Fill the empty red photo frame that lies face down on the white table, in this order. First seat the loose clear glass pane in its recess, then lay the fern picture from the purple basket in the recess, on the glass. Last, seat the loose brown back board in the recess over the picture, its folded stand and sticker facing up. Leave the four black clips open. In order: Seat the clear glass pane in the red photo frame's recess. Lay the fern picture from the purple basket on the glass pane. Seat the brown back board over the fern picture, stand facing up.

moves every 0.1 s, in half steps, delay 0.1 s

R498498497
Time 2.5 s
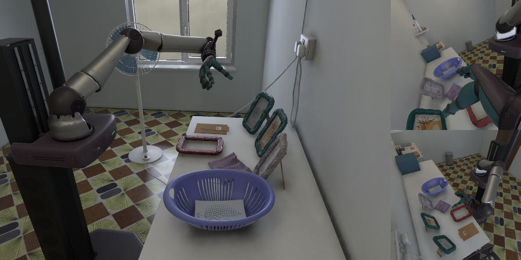C527 R524579519558554439430497429096t515488623i521606624m504606625r487607622l472604602e436541528

Rt507504501i500503499m500501500
Rt537527501i501509496m500509499r500504499
Rt558557487i503525486m500522495r499513495l497504497
Rt551582467i505531479m500539482r497528485l494509493
R497498500t512589453i505530475m500536479r495531480l490516486
Rt487563463i503515485l491516485
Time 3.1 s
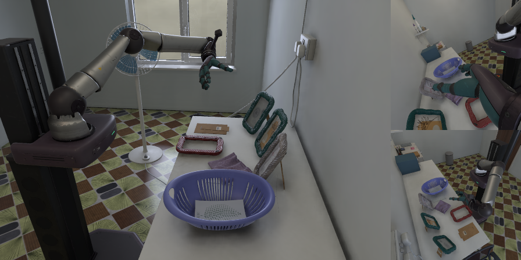C527 R524579519558554439429497429066t579554604i525633608m504637615r486627613l468608600e436541528

Rt479533481i501504496m501508493r498509492l494508492
Rt487510496i501502498m501499501l497503497
Rt493498506i501493506m500468519r501487510l499499500
Rt491489513i502481515m500414514r503444521l502475513
Rt484483516i502472519m501394471r506404494l512433505
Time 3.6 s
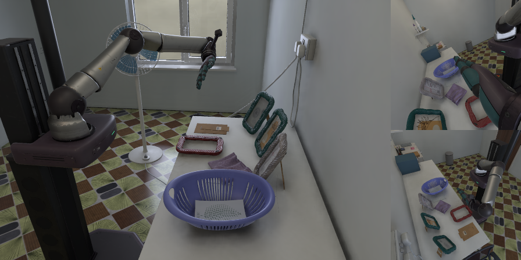C527 R524579519558554439429497429020t557600580i527637604m504633617r483634607l461617592e437541528

Rt476482512i502480513m501424444r507411454l516422472
Rt482487507i500487506r503452439l511448452
Rt490493502i500494502m500497480r501490460l506485460
Rt498497500m500500493l503500485
Rt500498501m500501495r500501496l501501495
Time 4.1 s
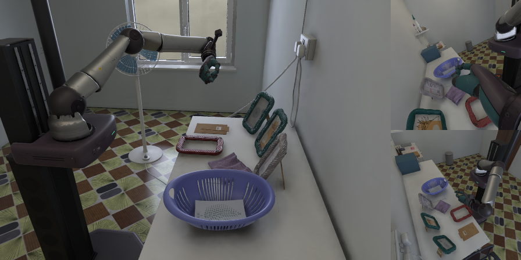C527 R524579519558554439429497429000t533579595i529610621m505539569r490537561l477537559e437541528

R493506483500494507500t500499500l501500496
R483518463500486517500t500499500l500500498e477450482
R473530443500476527500l500500499e464428474
R468536432499470533500l500500499
R465542429499468536500
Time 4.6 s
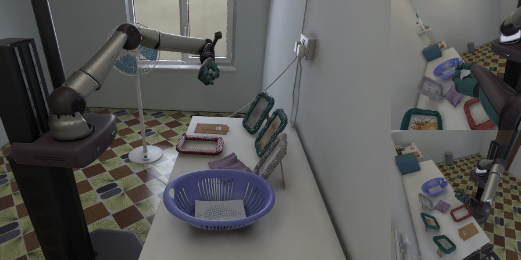C527 R522582514558559444436490424000t533578595i529610621m505541564r490538559l478537555e432532525

R466542426500468537500
R467544425500468537500
R466542423500468537500
R467544425498468538500e476452463
R467542425498468538500e480456463
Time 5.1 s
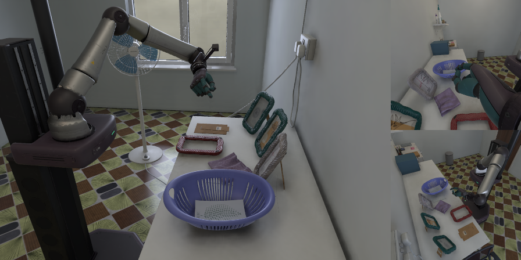C527 R515592499552573456459476412000t533578595i529610621m505541564r490538559l478537554e426519517

R469542426498468538500e483460460
R469542426500468537500e487460458
R467544425500468537500e491464457
R469544424500468537500e494468458
R470544425498468538500e498472460
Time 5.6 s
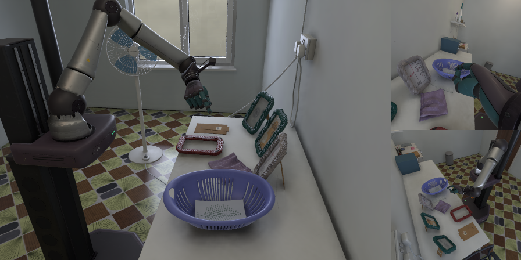C527 R509601485540585466488468406000t533578595i529610621m505541564r490538559l478537554e423512509

R470542425498468538500e501474460
R471544427498468538500e503478460
R471544427500468537500e506482464
R474548430500468537500
R479552434500468537500
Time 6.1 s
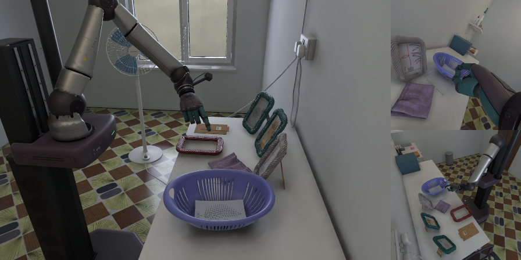C527 R503611471523593472518468407000t533578595i529610621m505541564r490538559l478537554e424508501

R487566438500474530500
R496586436500482520500
R505600439e569556534
R511602447e575570545
R515590459e566570543
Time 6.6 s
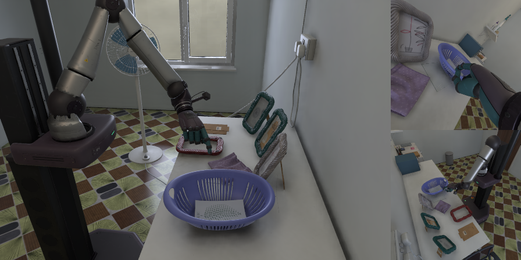C527 R501627458510596474536472411000t533578595i529610621m505541564r490538559l478537554e435514503

R513574471e554562533
R509550479e538544522
Re521526512
R500510493
hold
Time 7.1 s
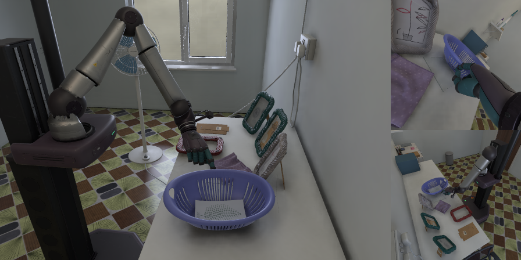C527 R504639453510596474536472411000t533578595i529610621m505541564r490538559l478537554e442523508

hold
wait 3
R496496498
hold
hold
hold
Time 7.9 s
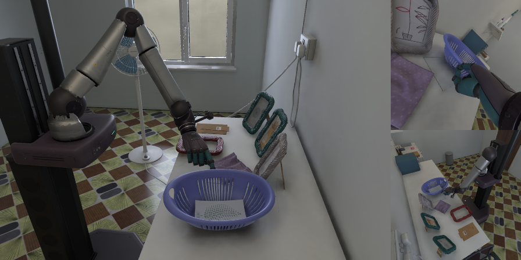C527 R504639453511596474536472411000t533578595i529610621m505541564r490538559l478537554e442523508

R499502498
R496518498
R496538498
R494554499
R494560499
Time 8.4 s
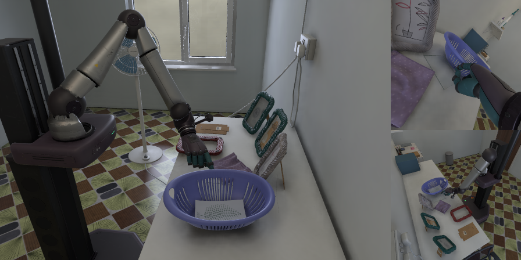C527 R503644453511596474536472411000t533578595i529610621m505541564r490538559l478537554e444526510

R494558499e524554530
R494550499e519550526
R497534500e511534519
R497518500e505520511
hold
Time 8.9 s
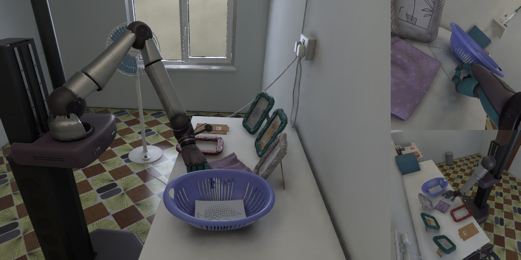C527 R503653453511596474536472411000t533578595i529610621m505541564r490538559l478537554e448535514

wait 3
R499502498
R499504498
R499508498
R497510500
R497510500
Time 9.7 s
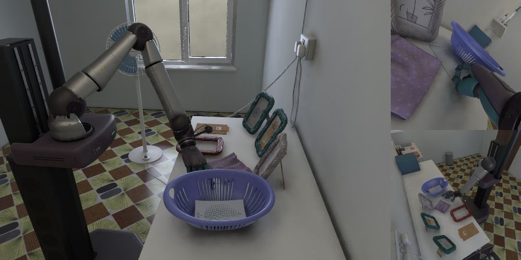C527 R503654453511596474536472411000t533578595i529610621m505541564r490538559l478537554e448536515

R497510500
R499510498i500499501
R499498498
hold
Ri499497502
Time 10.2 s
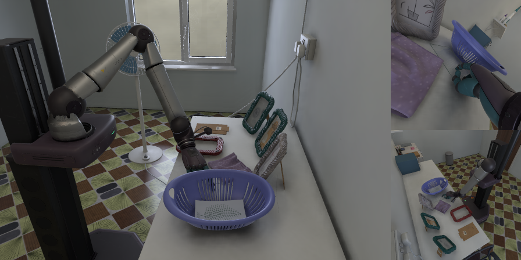C527 R503655453511596474536471411000t533578595i529612621m505541564r490538559l478537554e448537516

Ri499497501
hold
hold
Ri500498501
R487502499
R474502502
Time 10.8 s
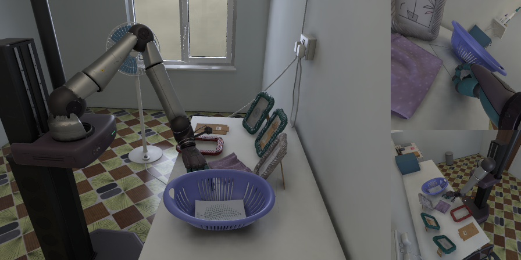C527 R503655453511596474536472411000t533578595i529611621m505541564r490538559l478537554e448537515

R459504505
R449504508
R444504508i499497501
R443506510
R443506510
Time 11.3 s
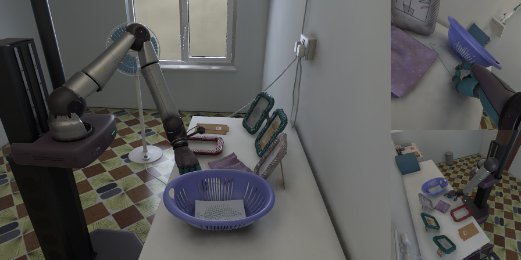C527 R494655455511596474536472411000t533578595i530613620m505541564r490538559l478537554e444537520

R443506510i498494502
R442506512
R446508517i497492503
R450512524i497491503
R455514530
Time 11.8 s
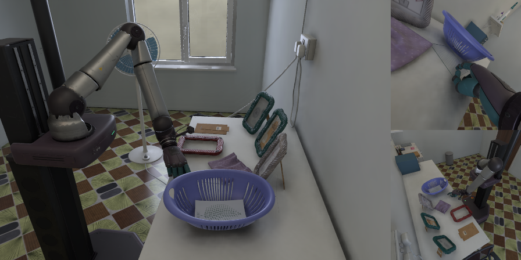C527 R484656458512596474536471411000t533578595i530615619m505541564r490538559l478537554e438536524

R460516534
R463518534i497486505
R473516527i497483506
Ri497481507
Ri496479508
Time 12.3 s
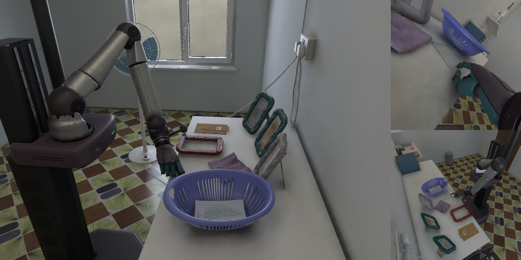C527 R478657463512595472536470412000t533579593i530619617m505541564r490538559l478537554e435536526

Ri496478508
Ri496476509
Ri496475509
R495506504t500498502i496474509
R497492502i496474509
R498476501i496473509
R500462497508502504500t499500500
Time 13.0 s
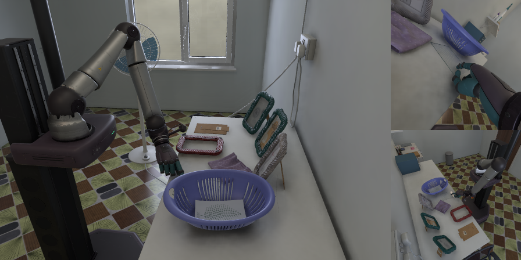C527 R478656464512595472536469412000t533577595i528614620m505541564r490538559l478537554e434534525

R504458492508506504500t500501499i498478505
R510460483511518505500t500501499e516442437
R514466475514530505500i501500499e529446424
R518472467518538504500i502515497
R520476466518542504500i502517496
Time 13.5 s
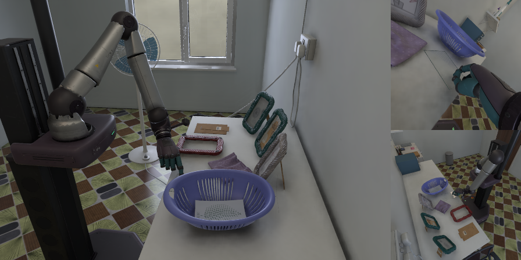C527 R479649461507597477527476407000t533578595i526592626m505541564r490538559l478537554e437523513

R520476463517542503500i502514496
R521478465517542503500
R522478462517542503500
R522480462518542504500
R522478462518542504500i500501500
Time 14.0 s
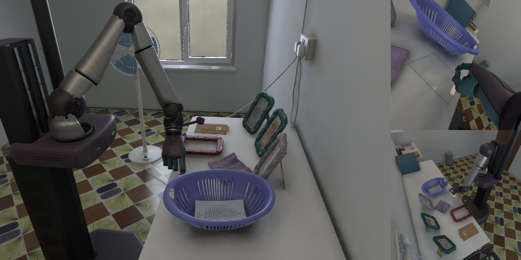C527 R484645455500599488499488401000t533578595i529609621m505541564r490538559l478537554e444517496

R518482467517536503500
R511486477511524502500
hold
hold
R499500498500502500500
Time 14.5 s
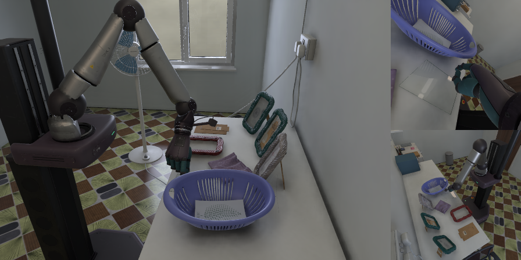C527 R487642450497600497480496402000t533578595i529610621m505541564r490538559l478537554e447515488

hold
R499500498
hold
Rt500497504i499500500
Rt498479520i495499501m500500502r500500501
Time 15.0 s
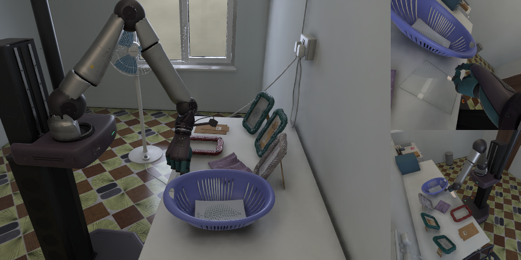C527 R487642450497600497479496402000t533578595i529610621m505541564r490538559l478537554e447516488

Rt492452531i491497502m501501505r500500502l501500501
Rt488426526i490496502m501502509r500501505l501501503
Rt486434512i492496502
Rt489453498i495498501m500502505l500501504
Rt493477495l500501503
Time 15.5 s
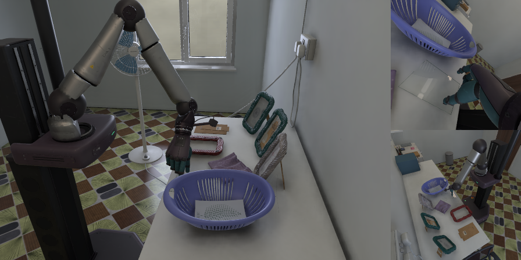C527 R487642450497600497479496402061t518498626i516606624m506542573r490539564l478538557e447516488

Rr500501501l501500501
Rt499501500i500498501r500501502l501501501
Rt500515501i500488502r500501502
Rt500516499
Rt500513496i500488499
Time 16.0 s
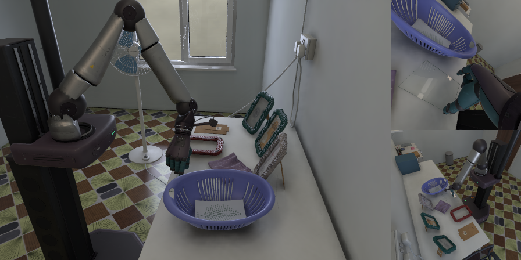C527 R487642450497600497479496402053t515501624i516595626m506543574r490540566l479539560e447516488

Rt500506495i500490492
Rt500504498i499495497
Rt500510498i500493503m500500499r500500499l500500499
Rt500501497i500500499m500500501r500501500l500499500
Rt500503499i501494498m500501500l500500499
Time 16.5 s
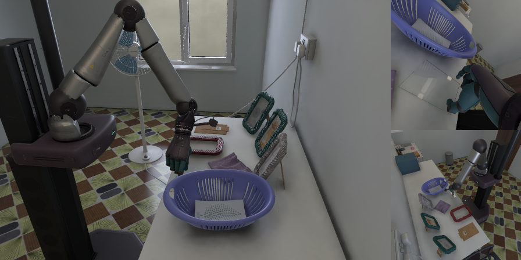C527 R487642450497600497479496402035t515513619i515584625m506543574r490540565l479539559e447516488

Rt500507499i501490496m500500497r500501498l500500498
Rt501513499i501487498r500500497l501500497
Rt500508499i500492499m500500497r500500497l501501497
Rt500502499i500499499m500500497r500500497
Rt500497500i500504500m500500497r500500497l501500498
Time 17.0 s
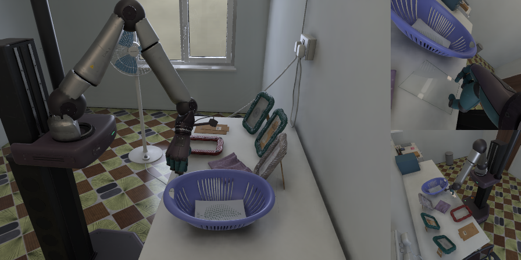C527 R487642450497600497479496402021t515521618i516572620m506544570r490541562l479540556e447516488

Rt500489498i499510497m501500500r499500500l500500499
Rt498495492i499506491m500500505r500501503l500499504
Rt499491499i499509499m500500506
Rt500494502r500500502
Rt501495504r500500502
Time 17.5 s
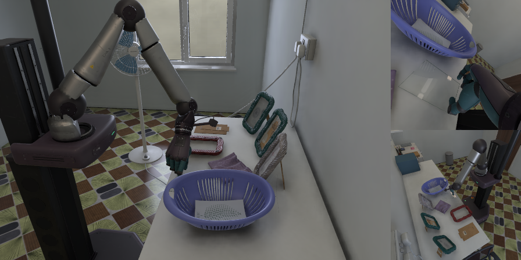C527 R487642450497600497479496402038t515510616i515584617m506543574r490542564l479539559e447516488

Rr500499501
Rt498500500r500499501
Rt499500500i505495503m500496501r500495498l501497500
Rm500501506r500495498
Ri505512500m499502507r500495499
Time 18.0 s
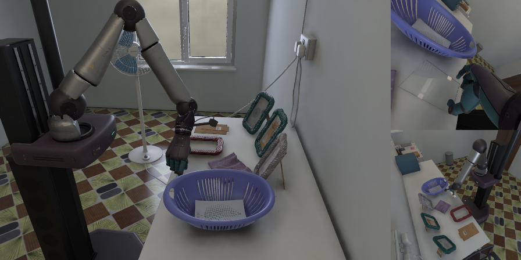C527 R487642450497600497479496402038t514509617i519582621m506541576r490537564l479537559e447516488

Ri503512500m499503507r500497501l502498502
Ri502512499m499503507r500497502
Ri502512498m500504507r500498502
Ri501512498m500504507l501499502
Ri501512497m500505507r500499501
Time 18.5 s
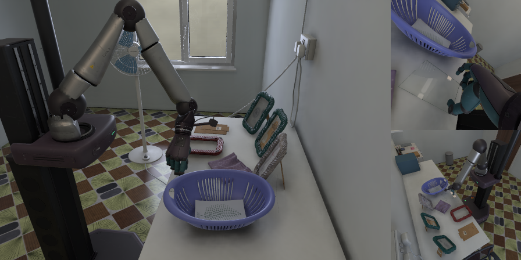C527 R487642450497600497479496402051t514509617i522602619m505547588r491533567l480534562e447516488

Ri501508498m500505507l501500501
Ri501506499m500506507
Rm500506507
Ri500504500m501507506
Ri500504499m500507506
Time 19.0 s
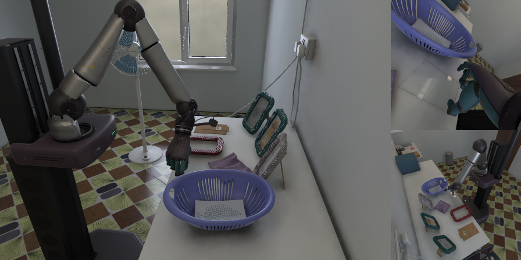C527 R487642450497600497479496402060t514509617i524612617m505556599r491533568l480534562e447516488

Ri500504499m499508506
Ri500504499m499508506
Rm499509505
Ri500503499m500509505
Ri500503499m500509504
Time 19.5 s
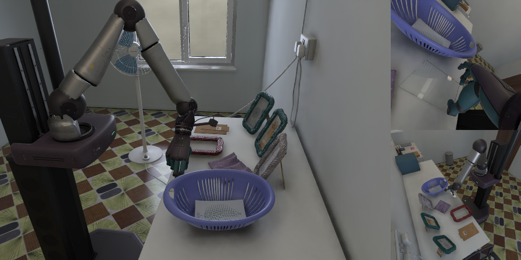C527 R487642450497600497479496402070t514508617i524618616m505569608r491533568l480534562e447516488

Ri500503499m500510504
Ri500503499m500510503
Ri500503499m500510503
Ri500503499m500511502
Ri500503499m500509502
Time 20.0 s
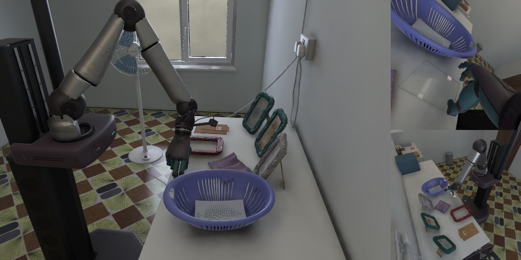C527 R487642450497600497479496402080t514509617i524623614m505585613r491533568l480534562e447516488

Ri500503499m500507502
Ri500503498m500505502
R507500500i501504498m500504502
R518504501499500498500m500504502e516508491
R530508503i500503498m500503502e523512484
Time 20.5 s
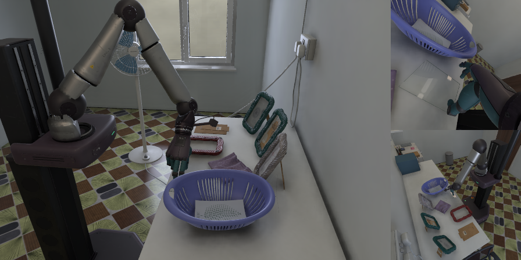C527 R488642450497600497479496402088t514509617i525629611m505594617r491533568l480534562e448516487

R535510504498502497500m500503502e527516483
R538510505m500503502e526520491
R538508505496502498500m500503502
R536508506m500504502
R534508505m500504501
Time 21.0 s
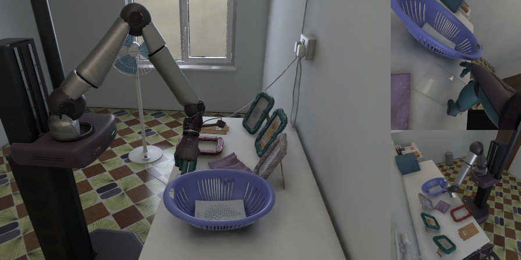C527 R496644451498600494478494403091t514508617i524630610m504599620r491533568l480534562e453520486

R524506502499502498500m500504501
Rm500504501
Rm500504501
Rm500504501
Rm500504501
Rm500504501
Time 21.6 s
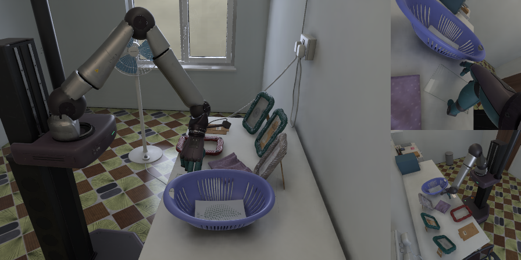C527 R499645452498600494477494403095t514508617i524630610m504608622r491533568l480534562e455522486

R499500498m500504501
R499504498m500504501
R499508498m500504500
R499512498m500504500
R499514498m500504500e510508493
R499514498m500504500e512508486
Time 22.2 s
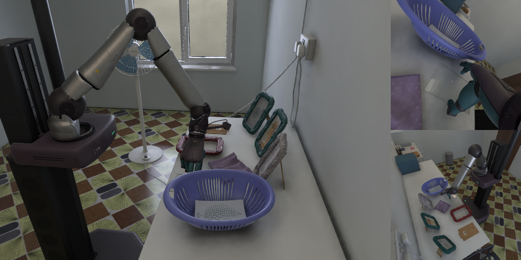C527 R499647452498600494477494403096t514508617i524630610m504615623r491533568l480534562e456523486

R499514498m500504500e513508483
R498514501m500504500
R497512500
Rm500501500
hold
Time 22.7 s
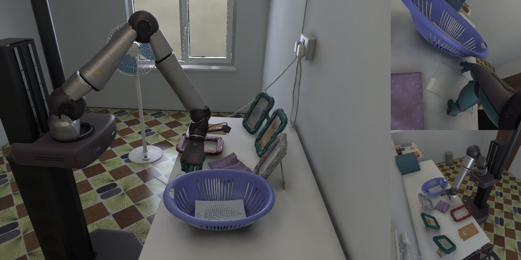C527 R499650452498600494477494403096t514508617i524630610m504620623r491533568l480534562e458524484

R499500498
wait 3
R499500498
R497502500
R497504500
hold
R499502498
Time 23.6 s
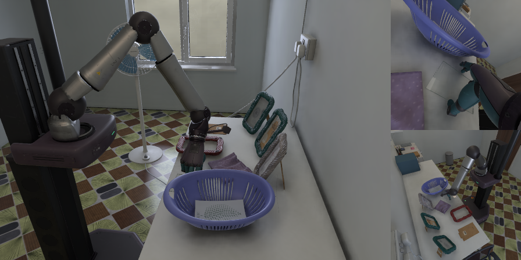C527 R499650452499600494477494403096t514509617i524630610m504620623r491533568l480534562e458525484

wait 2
Rm500490503
Rm499486504
Rm499486503
Rm499486502
R497502500m500486502
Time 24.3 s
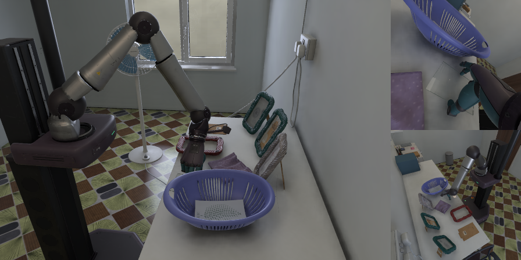C527 R499650452498600494477494403096t514508617i524630610m503608626r491533568l480534562e458525484

Rm500486502
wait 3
R498496501
R498490501
R498482501
R499478498
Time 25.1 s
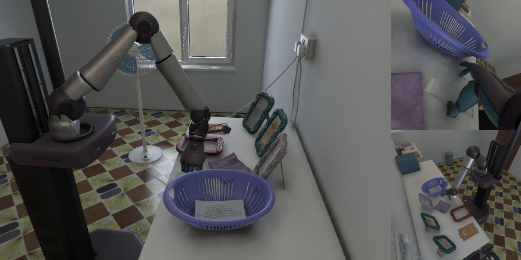C527 R499649452498600494477493403096t514504617i524630610m503603627r491533568l480534562e457524484

R498474497
R498470497
R496460498
R499450498
R497444500
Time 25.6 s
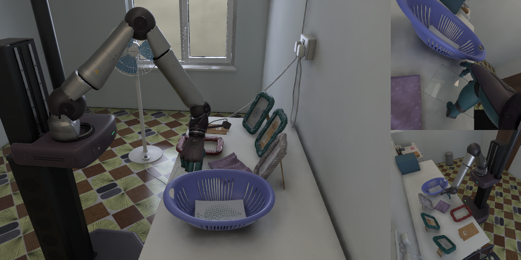C527 R499644452499600494477494403096t514503617i524630610m503603627r491533568l480534562e454520482

R499446498
R499462498
R498478497
hold
hold
